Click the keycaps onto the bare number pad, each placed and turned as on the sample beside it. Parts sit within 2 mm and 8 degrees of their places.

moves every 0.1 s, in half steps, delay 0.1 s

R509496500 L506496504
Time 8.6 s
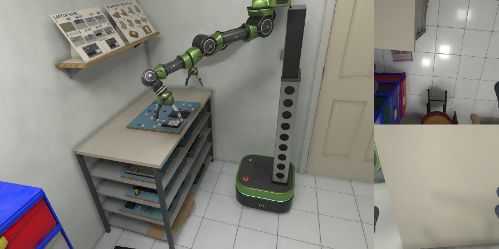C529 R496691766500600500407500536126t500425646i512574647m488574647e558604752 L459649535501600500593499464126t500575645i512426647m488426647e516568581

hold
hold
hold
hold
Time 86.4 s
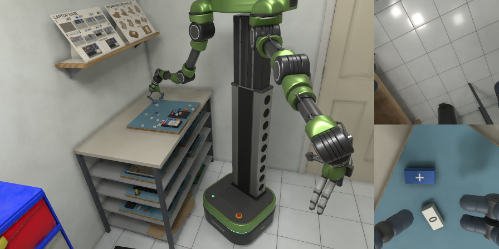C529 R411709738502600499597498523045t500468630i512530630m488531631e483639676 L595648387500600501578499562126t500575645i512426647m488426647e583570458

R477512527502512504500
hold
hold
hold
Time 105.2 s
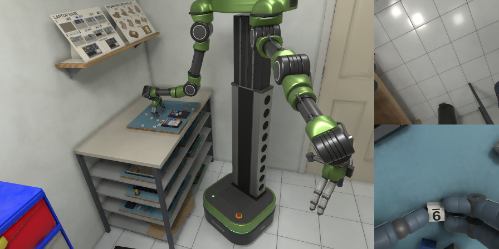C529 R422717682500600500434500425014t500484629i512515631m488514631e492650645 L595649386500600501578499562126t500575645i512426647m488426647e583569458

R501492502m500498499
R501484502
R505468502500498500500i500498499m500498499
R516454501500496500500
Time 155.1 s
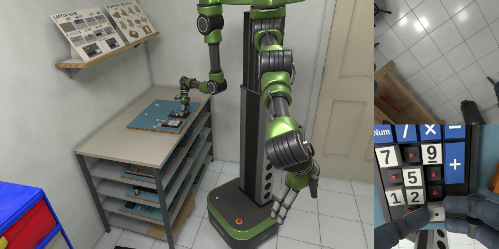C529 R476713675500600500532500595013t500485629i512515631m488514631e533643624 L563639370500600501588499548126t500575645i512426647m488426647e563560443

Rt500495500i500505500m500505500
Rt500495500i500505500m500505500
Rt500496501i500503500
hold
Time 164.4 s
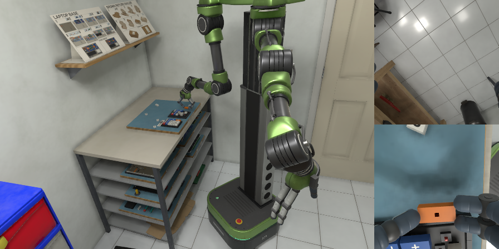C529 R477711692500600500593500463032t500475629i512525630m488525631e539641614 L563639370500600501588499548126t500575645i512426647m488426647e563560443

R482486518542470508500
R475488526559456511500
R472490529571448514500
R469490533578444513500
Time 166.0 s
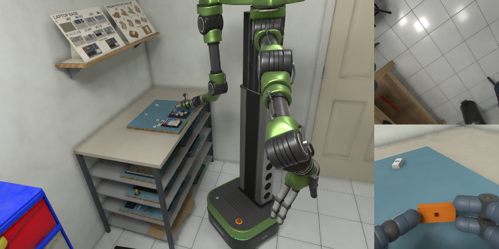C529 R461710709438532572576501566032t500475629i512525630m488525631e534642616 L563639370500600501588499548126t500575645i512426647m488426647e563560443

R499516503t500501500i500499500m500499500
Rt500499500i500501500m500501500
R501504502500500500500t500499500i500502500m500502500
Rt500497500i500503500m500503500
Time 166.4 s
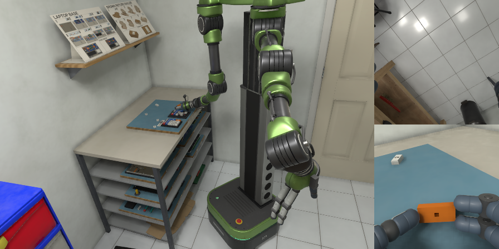C529 R460713709437531571575500566034t500474629i512525630m488525631e533642618 L563639370500600501588499548126t500575645i512426647m488426647e563560443

Rt500496500i500504500m500504500
Rt500496500i500504500m500504500
hold
Rt500498499
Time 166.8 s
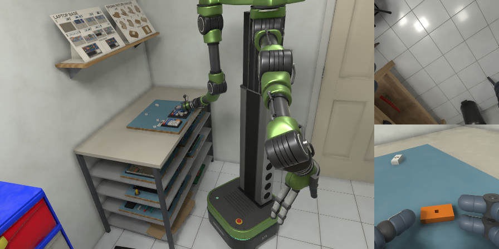C529 R460713709437531572575500566043t500470629i512530631m488530631e533642618 L563639370500600501588499548126t500575645i512426647m488426647e563560443

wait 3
R502500504
R502488504
R501474502499500498500
R501460502492500493500t500500501
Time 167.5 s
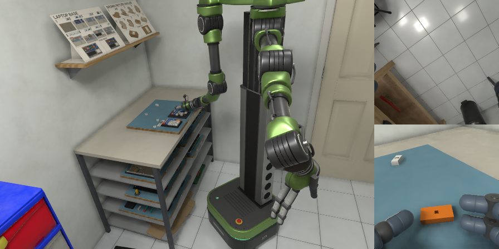C529 R460712710437531572575500566044t500469628i512530631m488530631e533642618 L563639370500600501588499548126t500575645i512426647m488426647e563560443

R499454503480500483500
R497460504464498468500
R496474506449500454500
R497484508437500444500
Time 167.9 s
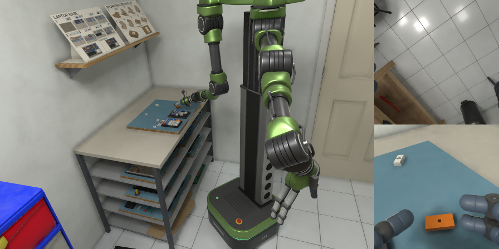C529 R460706709441545566575500567044t500469629i512530631m488530631e535642614 L563639370500600501588499548126t500575645i512426647m488426647e563560443

R498490510433502439500
R501494511429502437500
R501496511429502437500
R501496511428502435500
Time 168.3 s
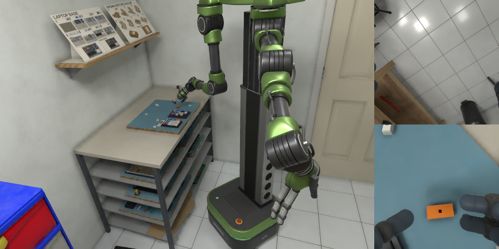C529 R460705709461581543574501567044t500469629i512530631m488530631e533643620 L563639370500600501588499548126t500575645i512426647m488426647e563560443

R499498512433502435500
R503504525451502441500
R509514542472498451500
R515522553487496460500
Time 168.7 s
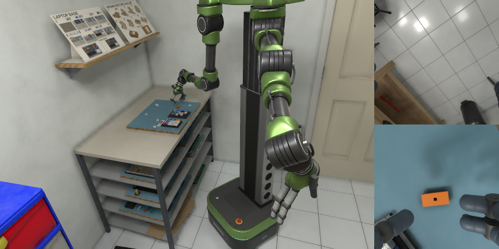C529 R460706711491599513575498566044t500469629i512530631m488530631e523643640 L563639370500600501588499548126t500575645i512426647m488426647e563560443

R514526556497494466500
R511532541499496476500
R507536523
R503536510
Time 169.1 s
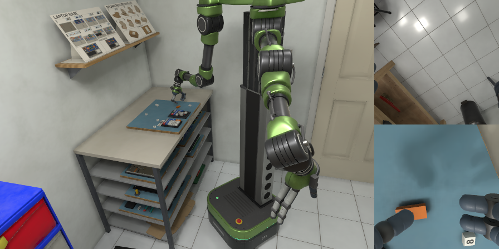C529 R463710719509599510572487569044t500469629i512530631m488530631e515640652 L563639370500600501588499548126t500575645i512426647m488426647e563560443

R502530504
R504520498
R508510494
R510500493
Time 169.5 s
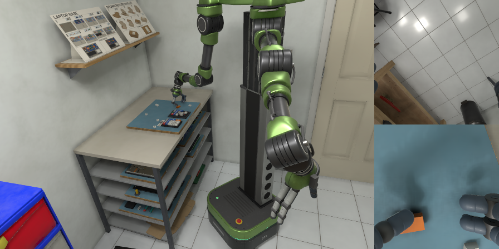C529 R463715719510599510571486569044t500469629i512530631m488530631e514640654 L563639370500600501588499548126t500575645i512426647m488426647e563560443

R510494493
R510492493
R510492493
R512494492
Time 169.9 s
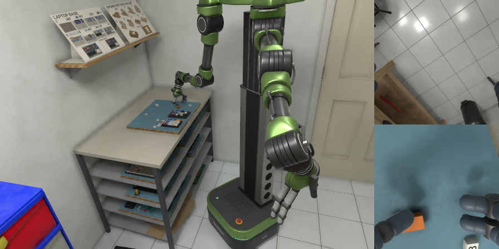C529 R464714718510599510571486569044t500469629i512530631m488530631e515640652 L563639370500600501588499548126t500575645i512426647m488426647e563560443

R512496492
R512496492
R512496492
R510488493
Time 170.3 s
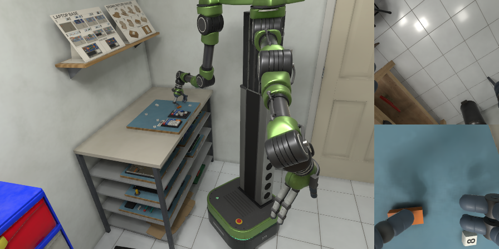C529 R466713716510599510571486569044t500469629i512530631m488530631e517641650 L563639370500600501588499548126t500575645i512426647m488426647e563560443

R506478495
R501474493496500502500
R496476487494500505500
R490486476489500510500
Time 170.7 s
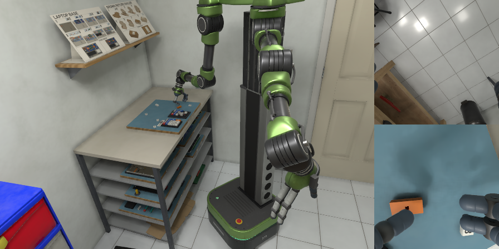C529 R467710714509599509571487569044t500469629i512530631m488530631e518641649 L563639370500600501588499548126t500575645i512426647m488426647e563560443

R485496465486500513500
R485502465486500513500
R487504469488500512500
R492502479491500509500
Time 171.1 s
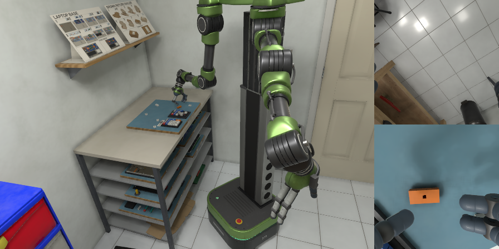C529 R464709708502600502572497569044t500469629i512530631m488530631e519642646 L563639370500600501588499548126t500575645i512426647m488426647e563560443

R497502490
hold
hold
hold
R492512511489506492500
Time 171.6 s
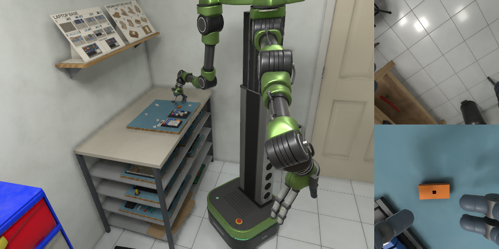C529 R464709707500600500572500569044t500469629i512530631m488530631e519642646 L563639370500600501588499548126t500575645i512426647m488426647e563560443

R484522517483510484500
R482528518483510484500
R486530512488508488500
R494528505
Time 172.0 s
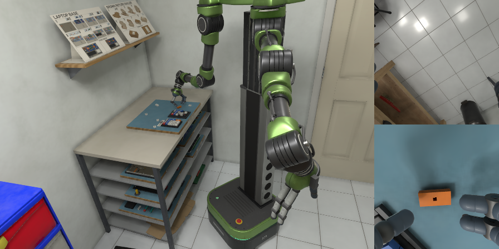C529 R462712708506600493575500567044t500469629i512530631m488530631e516640652 L563639370500600501588499548126t500575645i512426647m488426647e563560443

R501526502t500504500i500496500m500495500
R504520500500500500500t500505500i500495500
R504514500t500505500i500495500m500495500
Rt500505500i500495500m500495500
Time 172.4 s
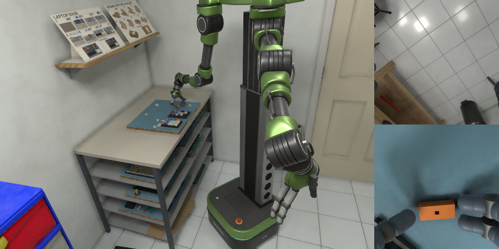C529 R461716709508599490576500565039t500472629i512528631m488527631e514640655 L563639370500600501588499548126t500575645i512426647m488426647e563560443

R501504502t500504500i500495500m500495500
Rt500502499i500499499m500499499
R499498503t500502498i500499499m500498499
R499494503
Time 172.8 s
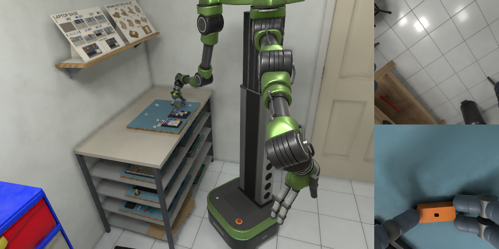C529 R461717709508599491576500565033t500475629i512525631m488524631e514640655 L563639370500600501588499548126t500575645i512426647m488426647e563560443

R499486503t500504499i500497499m500497499
R501480502
R503474501
R503468501i500498500
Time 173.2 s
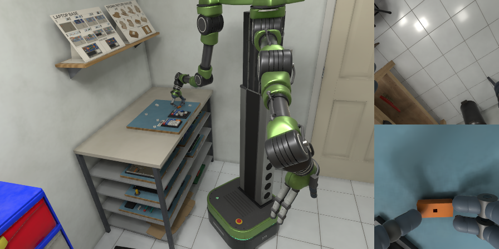C529 R461715709508599491576500565028t500477628i512523630m488523630e514640654 L563639370500600501588499548126t500575645i512426647m488426647e563560443

R503466501501500502500t500502500i500498500m500498500
R503472505510500506500t500500501i500500501m500500501
R504480507514502511500t500502500i500499500m500498500
R504490507514502511500t500499501i500500501m500500501
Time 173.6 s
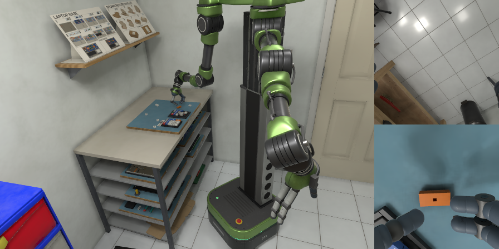C529 R461709709506600494576499565025t500479629i512522630m488521630e516641651 L563639370500600501588499548126t500575645i512426647m488426647e563560443

hold
Rt500498501
hold
hold
